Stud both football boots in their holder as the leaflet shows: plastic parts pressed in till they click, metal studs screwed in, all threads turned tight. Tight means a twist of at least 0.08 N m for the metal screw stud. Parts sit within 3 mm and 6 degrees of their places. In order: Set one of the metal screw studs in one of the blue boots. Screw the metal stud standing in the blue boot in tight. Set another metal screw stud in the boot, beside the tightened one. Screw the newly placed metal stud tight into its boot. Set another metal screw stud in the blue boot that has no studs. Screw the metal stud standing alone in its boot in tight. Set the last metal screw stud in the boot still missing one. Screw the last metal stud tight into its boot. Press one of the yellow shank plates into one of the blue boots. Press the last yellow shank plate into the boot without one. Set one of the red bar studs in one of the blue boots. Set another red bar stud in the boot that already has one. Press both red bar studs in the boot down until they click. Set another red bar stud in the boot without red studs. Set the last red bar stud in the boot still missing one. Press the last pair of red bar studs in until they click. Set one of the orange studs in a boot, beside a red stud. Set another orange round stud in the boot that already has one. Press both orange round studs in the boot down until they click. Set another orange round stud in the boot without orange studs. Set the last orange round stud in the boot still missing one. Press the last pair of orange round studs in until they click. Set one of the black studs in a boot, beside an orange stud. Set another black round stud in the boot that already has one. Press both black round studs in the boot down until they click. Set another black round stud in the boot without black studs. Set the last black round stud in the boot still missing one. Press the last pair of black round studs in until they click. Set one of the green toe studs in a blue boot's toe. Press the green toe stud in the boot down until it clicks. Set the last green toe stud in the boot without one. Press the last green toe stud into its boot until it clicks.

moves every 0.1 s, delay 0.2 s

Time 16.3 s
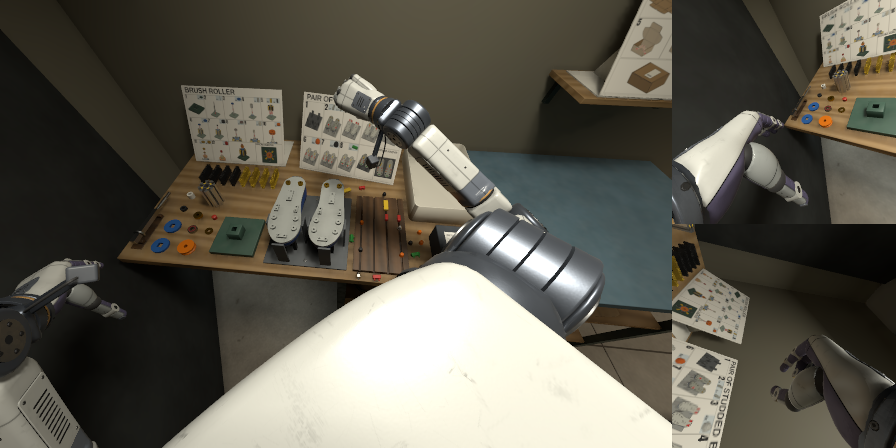C554 R510576402497541591410459516013t515527624i515567625m506543574r490540566l479539560e593600312 L389605286496598520568518429096t515512623i521394624m504394625r487393622l472396602e412626207 E460554

R541532466466511507500
R539528464469509505500
R536522463472508503500
R533518463475507502500
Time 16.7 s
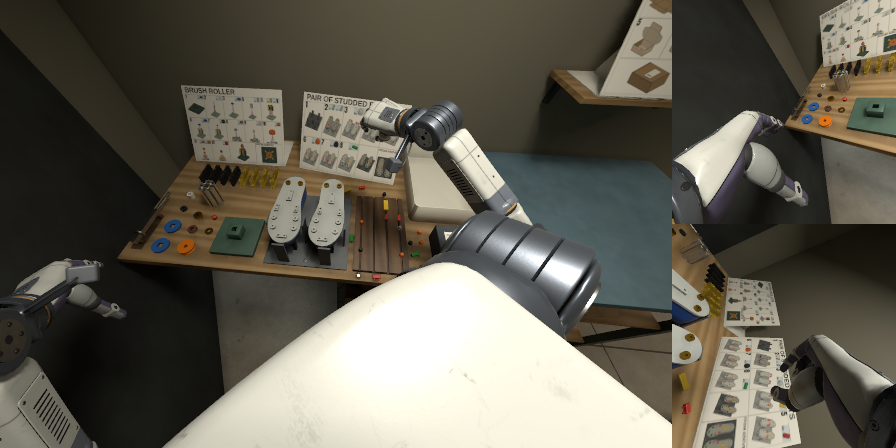C554 R527592389501580560421464549013t515527624i515567625m506543574r490540566l479539560e598603301 L389605286496598520568518429096t515512623i521394624m504394625r487393622l472396602e412626207 E460554

R529514464478506502500
R526511465480505502500
R523508468482504501500
R520506471485503500500
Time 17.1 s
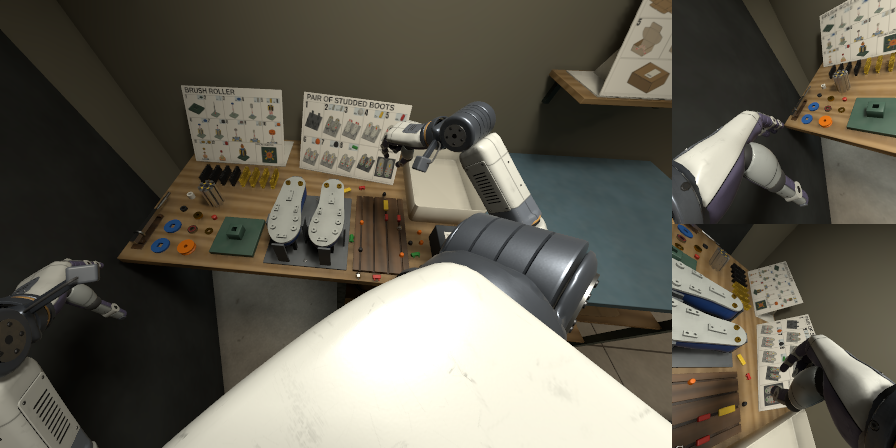C554 R540601374501596529428480566013t515527624i515567625m506543574r490540566l479539560e601604292 L389605286496598520568518429096t515512623i521394624m504394625r487393622l472396602e412626207 E460554

R516504475487502500500
R513502479490502500500e506496490
R510501484492501500500
R507501488494501500500
